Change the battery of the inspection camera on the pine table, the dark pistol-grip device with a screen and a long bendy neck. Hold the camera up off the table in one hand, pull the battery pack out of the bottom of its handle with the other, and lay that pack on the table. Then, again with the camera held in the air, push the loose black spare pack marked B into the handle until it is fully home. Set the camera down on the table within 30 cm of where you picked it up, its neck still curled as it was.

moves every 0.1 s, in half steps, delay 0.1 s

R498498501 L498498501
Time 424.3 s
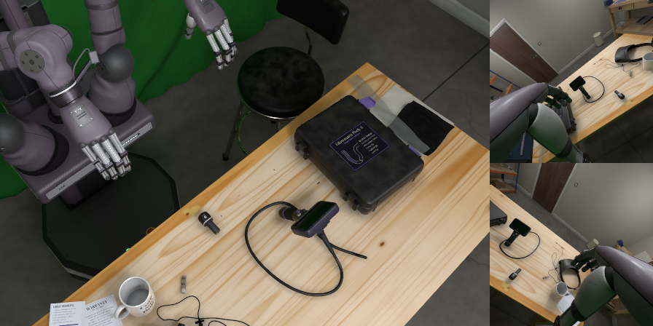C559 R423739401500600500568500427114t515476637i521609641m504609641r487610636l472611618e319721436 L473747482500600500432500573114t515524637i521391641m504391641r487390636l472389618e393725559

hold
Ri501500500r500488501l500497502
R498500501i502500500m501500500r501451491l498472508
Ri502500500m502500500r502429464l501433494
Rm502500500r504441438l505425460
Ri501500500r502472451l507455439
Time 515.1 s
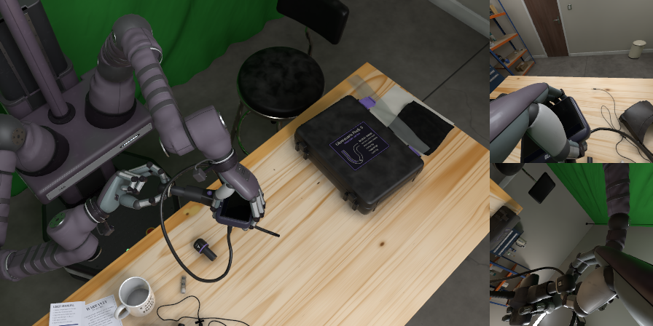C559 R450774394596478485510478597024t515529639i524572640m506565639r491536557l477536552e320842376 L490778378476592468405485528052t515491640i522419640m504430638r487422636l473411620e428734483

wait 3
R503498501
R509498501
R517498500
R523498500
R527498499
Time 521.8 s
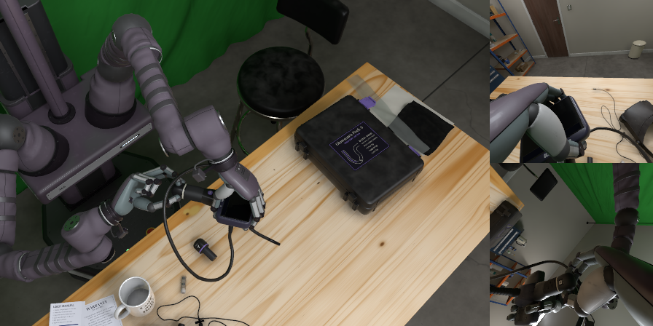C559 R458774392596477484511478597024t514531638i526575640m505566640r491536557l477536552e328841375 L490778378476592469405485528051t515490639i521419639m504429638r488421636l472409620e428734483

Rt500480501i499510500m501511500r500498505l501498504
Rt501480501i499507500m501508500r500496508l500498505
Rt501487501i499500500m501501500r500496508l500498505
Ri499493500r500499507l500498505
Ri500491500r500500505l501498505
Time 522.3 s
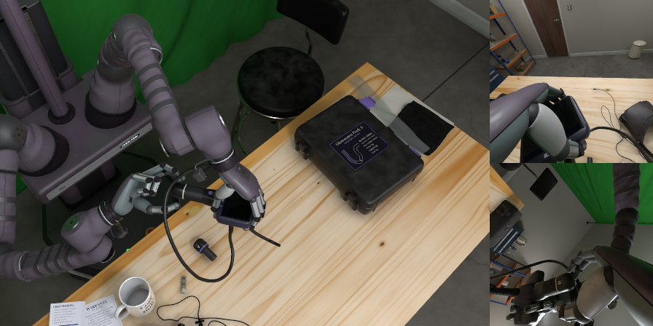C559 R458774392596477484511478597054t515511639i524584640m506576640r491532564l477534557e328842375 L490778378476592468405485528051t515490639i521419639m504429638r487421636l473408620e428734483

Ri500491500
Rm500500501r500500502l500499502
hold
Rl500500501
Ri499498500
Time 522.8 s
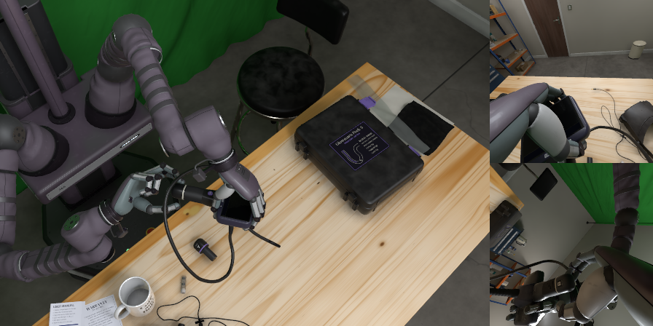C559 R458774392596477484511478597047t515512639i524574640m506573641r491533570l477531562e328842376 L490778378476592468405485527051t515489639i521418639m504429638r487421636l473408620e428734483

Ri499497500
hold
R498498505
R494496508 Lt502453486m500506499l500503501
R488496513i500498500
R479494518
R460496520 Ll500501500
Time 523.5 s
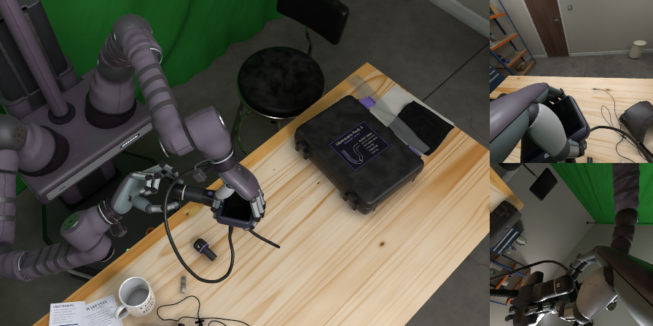C559 R457774393596477484511478597046t515512639i523572641m506573641r491533570l478532563e328841375 L490778378476592468405485527051t515489639i521418639m504428639r487421636l473409620e428734483

R444496522i500501500
R431496520
R428496519
R439496515
R456498513
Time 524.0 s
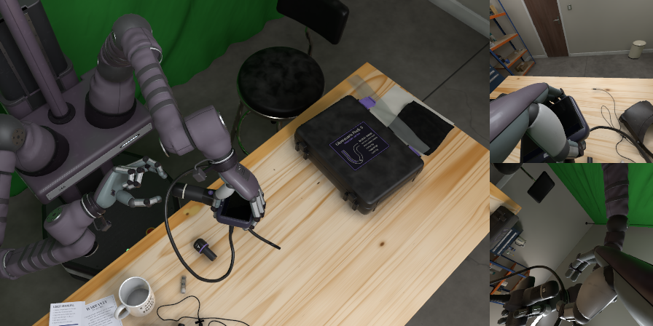C559 R445773397596477484511478597046t515512639i523572641m506573641r491533570l478532563e317842376 L490778378476592468405485528051t514489639i521419639m504428639r487421636l472408620e428734483

R477498508
R489498506
hold
R499498504
hold
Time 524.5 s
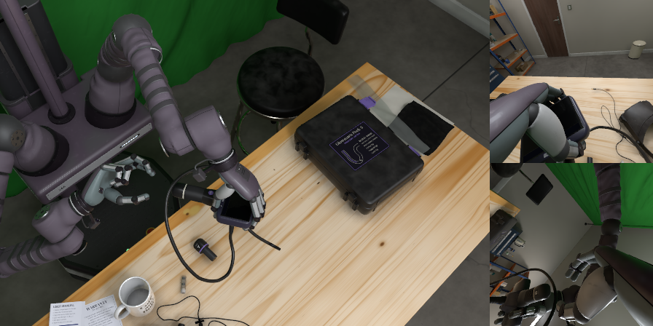C559 R440773398596477484511478597046t515512639i523572641m506573641r491533570l478532563e312843377 L490778378476592468405485528051t514489639i521419639m504428639r487421636l472408620e428734483

L499496504
L505498507500502500500
L511500509500506500500
L522502514497512499500
L529506515497516497500
L534508518494518494500
L536508517493518492500
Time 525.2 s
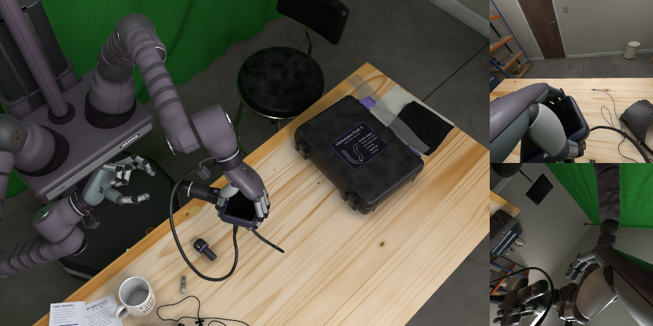C559 R440773398596477484511478597046t515512639i523572641m506573641r491533570l478532563e312843377 L493779379475592468407486533051t514489639i521419639m504428639r487421636l472408620e431734484

L535508515493520492500
L535510515493520492500
L535514515492520490500
R501498502 L535514515492518488500
R509500495501498508500 L535514515491518486500
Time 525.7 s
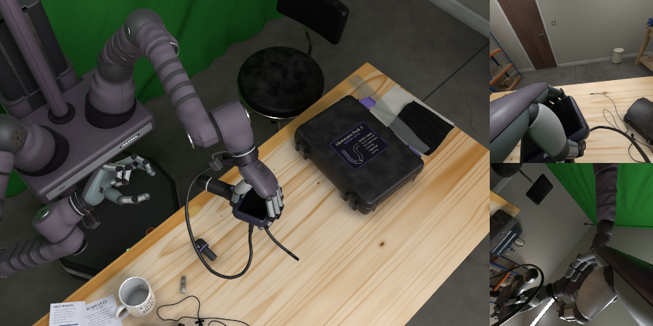C559 R440773398596477484511478597046t515512639i523572641m506573641r491533570l478532563e312843377 L501783382477591467412495548051t514489639i521419639m504428639r487421636l472407620e436734488

R518504485503498516500 L535516515491518486500
R534510471505496528500e508438474 L535518515490518484500
R546514461508496535500e522428471 L534520514488518483500
R552512454510496541500e532418470 L534520514487516481500t505453486m501506500r501505500
R552510454511498543500 L534520514489516481500
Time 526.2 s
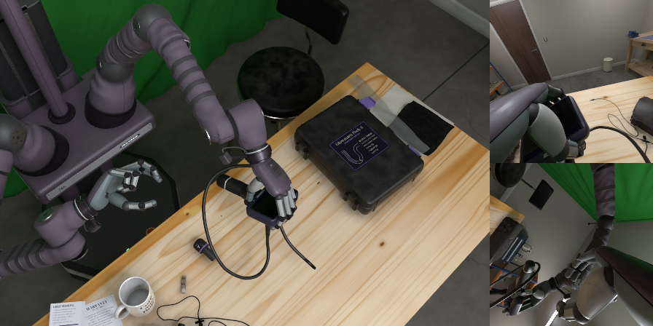C559 R445775394599491486512476596046t515512639i523572641m506573641r491533570l478532563e313834374 L509787384482591463420509559051t514489639i521419639m504428639r487421636l472407620e441735493

R548504454513500542500e534402476 L534522514489514481500
R546498455513502542500e536404481 L534524514488512479500
R544492455514506542500 L534526514488510477500
R541488458516508541500 L534528514488508477500
R537484460518510540500e539402497 L535528515487506475500
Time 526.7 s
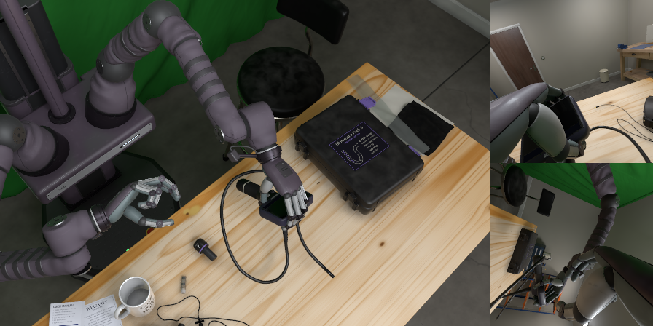C559 R456779383596524487520472594046t515512639i523572641m506573641r491533570l478532563e321814369 L518793386492589455429527566051t514489639i522419639m505428640r488420636l472407620e446736498

R534484463519512538500e545420501 L535530515489504474500
R533484467521514537500e544424506 L535532515489500474500
R533486472523516535500e546424510 L535534515490498472500
R530488477524518534500e544432512 L534536518490494472500
R530492481524520532500e549446513 L532536519491490469500
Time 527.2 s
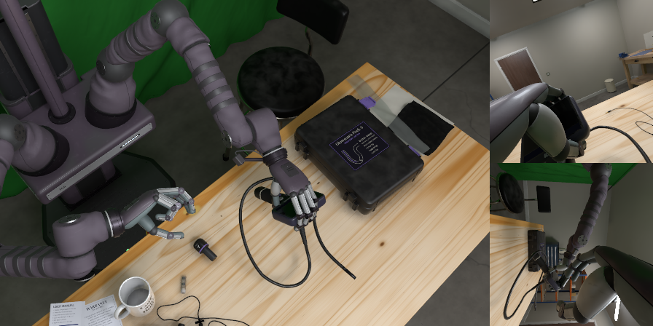C559 R464777375584553485537467587046t515512639i523572641m506573641r491533570l478532563e329794369 L527801388508585447438546564051t514489639i522419639m505428640r488421636l472408620e450738501

R529500486524520532500e550452515 L530540519494486470500
R530506490524520532500 L527540518496486472500
R532516493523520530500 L520544516499488479500
R533522497523522530500 L513546512499492485500
R535532498523522530500 L505550507
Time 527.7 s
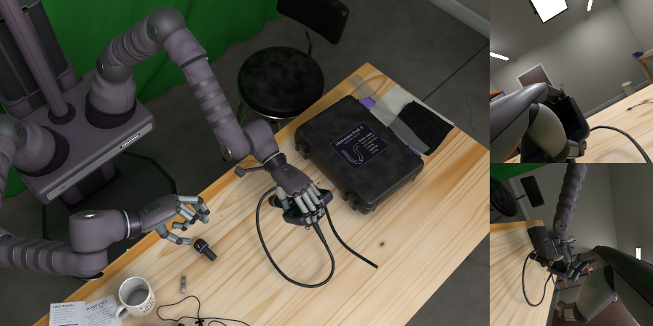C559 R470779371565574486557463573046t515512639i523572641m506573641r491533570l478532563e340783373 L535810391530578445444561556051t515489639i522419639m505428640r488421636l472408620e447739494

R537538502522522533500 L501546504e510520473
R538550506522522533500 L499538503
R539556510519522531500 L497530503
R539568514517522532500 L496520501
R540576518516522535500 L497516503
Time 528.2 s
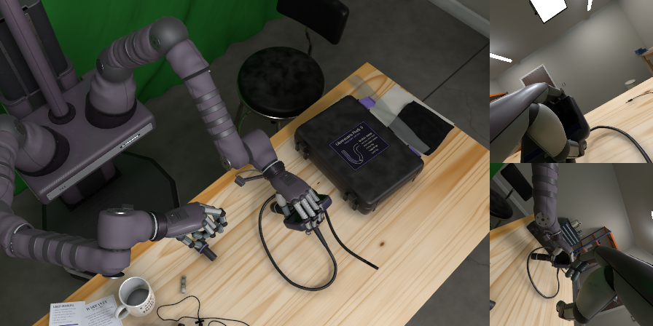C559 R477790371543590491577469556046t515512639i523572641m506573641r491533570l478532563e351777377 L536820392534577445445563555051t515489639i522419639m505428640r488421636l473408620e449743490

R541588522514520535500 L499512503
R541594526512520536500 L499512503
R541604532511520537500 L498514501502500499500
R538604536508518535500 L498514501
R530592532506516530500 L496510501t502454486i499526496m500506498r500505499l501502500
